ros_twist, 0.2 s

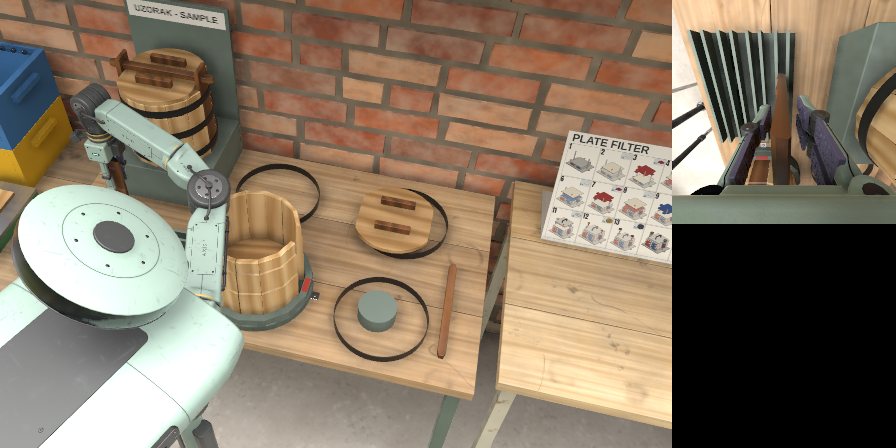R 520 543 208, 0 0 -100, 93 36 0, 33. Base. Camera -174 -586 1423, 56 36 -75, 57 -82 3

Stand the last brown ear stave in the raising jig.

twist: {linear: {x: -0.001, y: 0.001, z: -0.023}, angular: {x: 0.00, y: 0.00, z: 0.00}}
gripper: {position: 0.033}
cmd_vel: {linear: {x: 0.000, y: 0.000}, angular: {z: 0.00}}
